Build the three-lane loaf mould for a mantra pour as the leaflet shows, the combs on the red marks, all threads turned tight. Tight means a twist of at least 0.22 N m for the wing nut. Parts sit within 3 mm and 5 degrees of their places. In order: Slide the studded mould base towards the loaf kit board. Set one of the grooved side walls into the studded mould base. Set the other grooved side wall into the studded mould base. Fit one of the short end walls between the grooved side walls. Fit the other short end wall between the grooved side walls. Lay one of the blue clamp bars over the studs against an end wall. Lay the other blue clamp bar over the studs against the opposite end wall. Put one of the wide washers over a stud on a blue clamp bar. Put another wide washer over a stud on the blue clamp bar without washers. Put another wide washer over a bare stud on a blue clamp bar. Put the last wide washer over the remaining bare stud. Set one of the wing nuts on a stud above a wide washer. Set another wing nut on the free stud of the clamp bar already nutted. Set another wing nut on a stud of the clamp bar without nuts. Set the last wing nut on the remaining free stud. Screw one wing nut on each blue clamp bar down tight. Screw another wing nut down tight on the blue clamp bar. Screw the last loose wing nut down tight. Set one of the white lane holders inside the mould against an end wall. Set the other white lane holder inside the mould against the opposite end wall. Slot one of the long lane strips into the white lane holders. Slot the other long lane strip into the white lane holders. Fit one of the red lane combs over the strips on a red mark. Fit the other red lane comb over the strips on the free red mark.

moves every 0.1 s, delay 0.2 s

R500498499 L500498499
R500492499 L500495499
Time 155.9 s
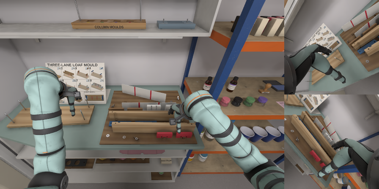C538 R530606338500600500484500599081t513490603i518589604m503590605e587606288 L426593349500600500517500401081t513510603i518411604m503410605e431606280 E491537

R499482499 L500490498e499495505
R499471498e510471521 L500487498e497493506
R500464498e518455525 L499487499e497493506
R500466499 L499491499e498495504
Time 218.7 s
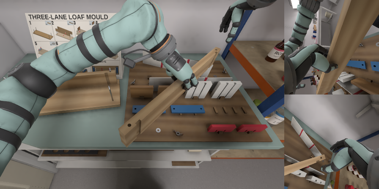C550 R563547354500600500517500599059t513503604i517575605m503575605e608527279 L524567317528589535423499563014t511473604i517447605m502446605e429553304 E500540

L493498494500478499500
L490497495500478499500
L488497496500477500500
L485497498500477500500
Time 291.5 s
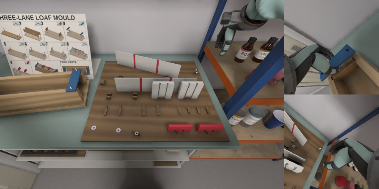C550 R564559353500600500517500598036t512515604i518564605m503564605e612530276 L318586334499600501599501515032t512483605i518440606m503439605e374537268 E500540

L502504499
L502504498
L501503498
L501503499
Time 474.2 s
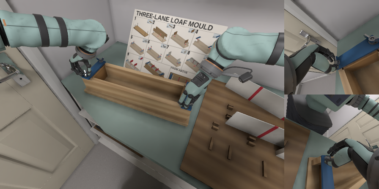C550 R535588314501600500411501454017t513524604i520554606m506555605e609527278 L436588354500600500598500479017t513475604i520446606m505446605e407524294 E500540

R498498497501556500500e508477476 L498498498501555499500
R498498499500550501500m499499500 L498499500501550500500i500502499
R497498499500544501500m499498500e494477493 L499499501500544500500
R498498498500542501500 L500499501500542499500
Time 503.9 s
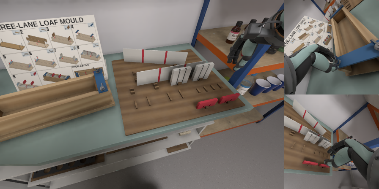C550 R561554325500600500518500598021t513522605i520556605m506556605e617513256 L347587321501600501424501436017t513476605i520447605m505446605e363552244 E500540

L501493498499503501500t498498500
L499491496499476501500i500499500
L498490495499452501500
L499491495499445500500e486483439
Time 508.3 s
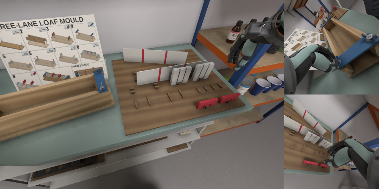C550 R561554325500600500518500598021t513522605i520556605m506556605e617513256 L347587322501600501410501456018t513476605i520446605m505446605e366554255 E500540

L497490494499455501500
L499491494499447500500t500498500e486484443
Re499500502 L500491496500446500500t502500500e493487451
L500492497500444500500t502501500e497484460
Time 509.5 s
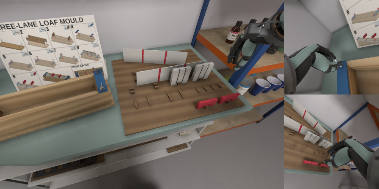C550 R561554325500600500518500598021t513522605i520556605m506556605e617513256 L347582320502600500592499461017t512475604i520446605m505446605e367525236 E500540

L501496498499440501500e540478560
L501498498499447501500e536493553
L502500499500457501500
L501505499500473501500
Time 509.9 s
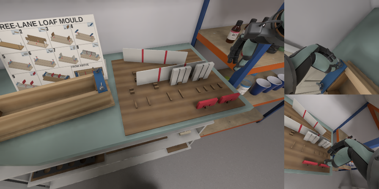C550 R561554325500600500518500598021t513522605i520556605m506556605e617513256 L347582319501600500593499537017t512475604i520446605m505446605e378515254 E500540

L501510499500489500500
L500509498
L500503498
hold
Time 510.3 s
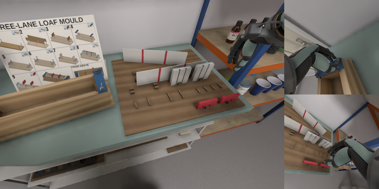C550 R561554325500600500518500598021t513522605i520556605m506556605e617513256 L348587319500600500575500566017t512475604i520446605m505446605e387518267 E500540

hold
L499497498500525500500
L498498498500550500500e468495455
L499498498501558500500
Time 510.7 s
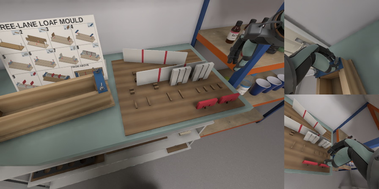C550 R561555325500600499518501598021t513522605i520556605m506556605e617513255 L347587319500600500585500553017t512475604i520446605m505446605e384516263 E500540

L499498498501559500500
L499499499500559500500
L499499500500559499500t499500500
L499499500501558499500i500502499
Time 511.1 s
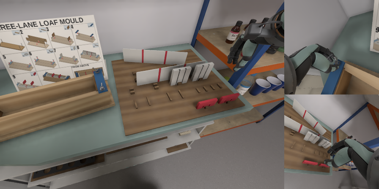C550 R561554325500600500518500598021t513522605i520556605m506556605e617513256 L347587320500600500597500478018t514476604i520445606m505446605e371520245 E500540

L499498500501558500500
L499498499501558500500t498499500
L499499500501556500500t499499500i500501500e497515499
L499498500501549500500t499495499i500503499m500502499
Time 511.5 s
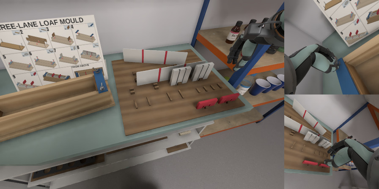C550 R561554325500600500518500598021t513522605i520556605m506556605e617513256 L347587320500600499534499406018t514476604i520445605m505446605e362538225 E500540

L500498500500543499500t500491498i499504499m500504499
L499498500500540499500t500490497i499505499m500505498
L499496499500540500500e500526530
L501497500500542500500t499495499i500502500m500501500e504538540
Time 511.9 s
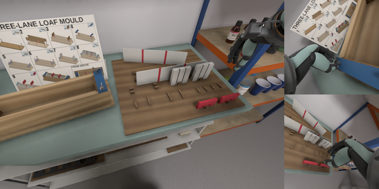C550 R561554325500600500518500598021t513522605i520556605m506556605e617513256 L346587321500600500466500406012t514473604i519448604m505449604e362542232 E500540

L502498501500543499500t498499500i501500500m500499501
L503498500499541500500t498501500m500498501
L503497499499533501500t498501500i500499500m500498501
L502494499499518501500t498501500
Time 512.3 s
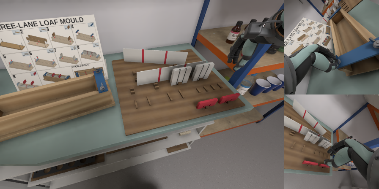C550 R561554325500600500518500598021t513522605i520556605m506556605e617513256 L347587321501600501421501439010t515472604i520449605m505450604e364553246 E500540

L500492498499499500500i500499500
L499491496499472500500t498501501i500498501m500497501
L498490494499451500500t497501500
L499491494500446500500e487485439
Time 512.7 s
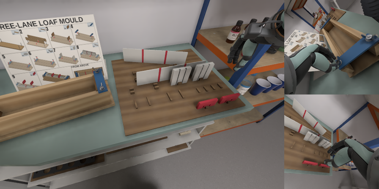C550 R561554325500600500518500598021t513522605i520556605m506556605e617513256 L347586321500600499413500450015t514475604i520448605m505448605e367553256 E500540

L500491496501446500500t499500500e494488452
L500492497501444500500e497485462
L501495498500442500500t501500500e500480474
L502497498500442500500e503475486
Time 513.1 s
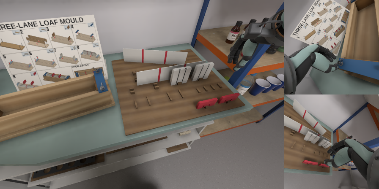C549 R562554325500600500518500598021t513522605i520556605m506556605e617513257 L346583320500600499488499401017t512475605i520446606m505446606e361546229 E500540

L502497498501442500500
L502498498501441501500
L501498498500441501500
L501498498500441500500
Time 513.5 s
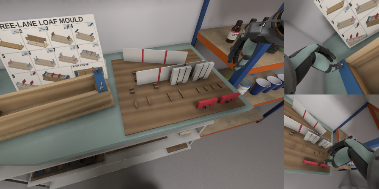C550 R561554325500600500518500598021t513522605i520556605m506556605e617513256 L347582320501600500570499428017t513476604i520446606m505446606e363534228 E500540

L501498498500440501500
L500497497499440501500
L501496498499441501500e541478561
L501497499499449501500e536494552
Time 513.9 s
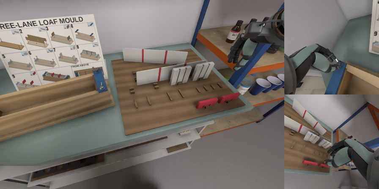C550 R561554325500600500518500598021t513522605i520556605m506556605e617513256 L347582319501600501600499498017t513476604i520446606m505446606e371520243 E500540

L501501499500460500500
L501506499500477500500
L500511498500492500500
L500508498
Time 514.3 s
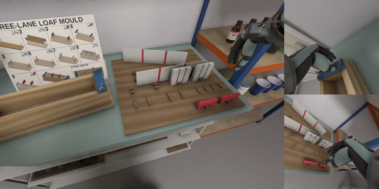C550 R561554325500600500518500598021t513522605i520556605m506556605e617513256 L348584319500600500578500562017t513476604i520446606m505446606e385516264 E500540

hold
hold
hold
hold
L500498498
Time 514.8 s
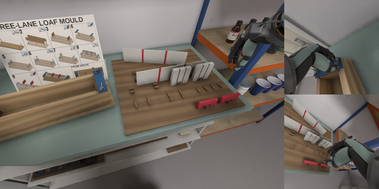C550 R561554325500600500518500598021t513522605i520556605m506556605e617513256 L348587320500600500576500565017t513476604i520446606m505446606e387517267 E500540

hold
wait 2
L498499497500524501500
L497500497500549501500e468496455
L499499497500558500500
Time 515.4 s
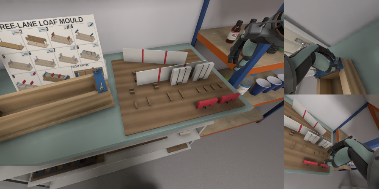C550 R561554325500600500518500598021t513522605i520556605m506556605e617513256 L348587319500600500576500565017t513476604i520446606m505446606e386517267 E500540

L499498498501559499500
L499499499501559499500t498499500
L499499499500559500500t497499500
L499499499500559500500t496499500
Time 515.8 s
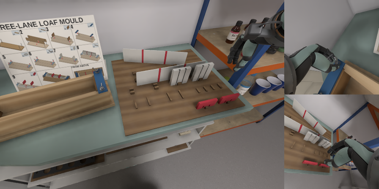C550 R561554325500600500518500598021t513522605i520556605m506556605e617513256 L347587319500600500599500489018t515476605i520446606m505446606e371520244 E500540

L499499500501559500500
L499498500501557500500i500501499e494523485
L498498499501555500500t496500500
L499498500501551499500t497500499
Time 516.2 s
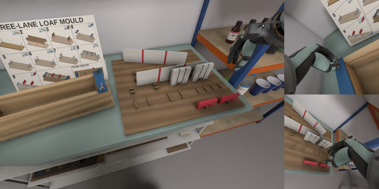C550 R561554325500600500518500598021t513522605i520556605m506556605e617513256 L346588320500600499553499415017t514475605i520445606m505446606e362536226 E500540

L499499501500545499500i500502499e501505520
L499498500500542499500t497499499
Re500501501 L499496499501543499500i501501500e501532534
L501496500501545499500e505540546
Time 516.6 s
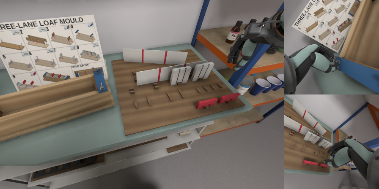C550 R561554325500600500518500598021t513522605i520556605m506556605e617513256 L346588320500600499479499402018t513476604i520446605m505446606e362541229 E500540

L502498500500544500500
L503498500499540501500
L503496499499529501500t499499500
L502493498500514500500i499500501
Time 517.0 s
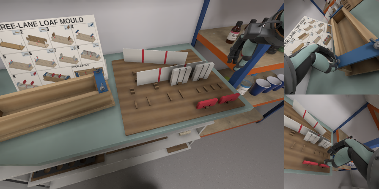C550 R562554325500600500518500598021t513522605i520556605m506556605e618513256 L346588321501600500419501442017t511475604i521446605m505446606e366554253 E500540

L500491497500491500500
L499490496499464500500t500498500
L498491495499449500500e484490440
L499491495500445500500t501500500i500500499e489491444
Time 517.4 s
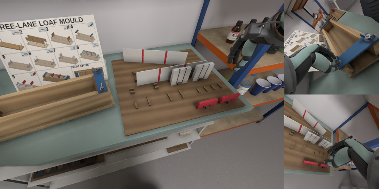C550 R561554325500600500518501598021t513522605i520556605m506556605e617513255 L346586321500600500417500445018t511476604i520446606m505446606e364553247 E500540

L500491497501443500500e495485453
L501493498501442500500t501501500e498480464
L502495498501442500500e501477477
L502498497501442500500t501500500
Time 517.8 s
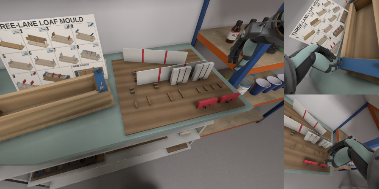C550 R562554325500600500518500598021t513522605i520556605m506556605e617513256 L346583320500600499487499401017t512475604i520446605m505446606e361546227 E500540

L502499498501442500500
L501498498500441500500
L501498498500441501500
L502498498500440501500
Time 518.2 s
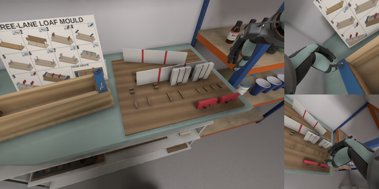C550 R561554325500600500518500598021t513522605i520556605m506556605e617513256 L346583320501600500560499420017t512476604i520446605m505446606e362537226 E500540

L501497498500440501500e535457557
L501496498499440501500e540470560
L501497498499444500500e539486558
L501499499500453500500
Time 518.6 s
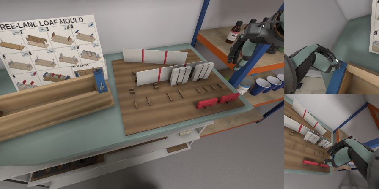C550 R561554325500600500518500598021t513522605i520556605m506556605e617513256 L347583319500600501600500508017t513476604i520446605m505446606e376516252 E500540

L501503499500466501500
L501509499500483501500
L501511499
L500505498
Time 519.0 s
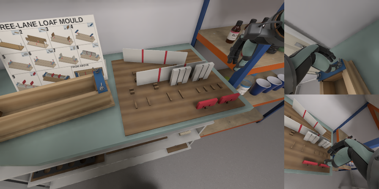C550 R561554325500600500518500598021t513522605i520556605m506556605e617513256 L347585319499600500577500564017t513476604i520446605m505446606e387517267 E500540

hold
hold
hold
L499498498500525499500e484496479
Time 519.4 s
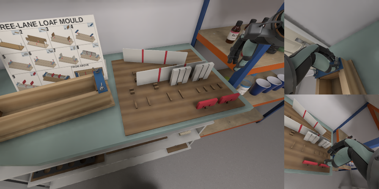C550 R561554325500600500518500598021t513522605i520556605m506556605e617513256 L347587319499600500576501565017t513476604i520446605m505446606e387517267 E500540

L499498498500550499500
L500498498500558499500
L499498498500558499500
L499498499501559500500i500501500
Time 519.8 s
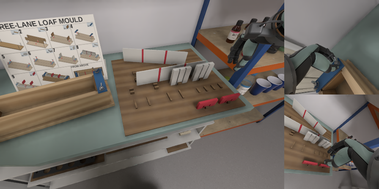C550 R561554325500600500518501598021t513522605i520556605m506556605e617513255 L347587319500600500597500522018t514476604i520445605m505446606e380516257 E500540

L499499500501559500500t498499500
L499499500500558500500t497499500e482535458
L499499499500559500500
L499498499500558499500
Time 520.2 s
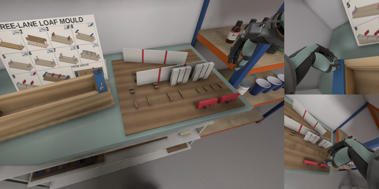C550 R561554325500600500518500598021t513522605i520556605m506556605e617513256 L347587320500600499571499430018t514476605i520445605m505446606e364532229 E500540

L499498500501555499500i500502500
L499499500501549499500
L500499500501543499500t498500500
L499497500501540499500
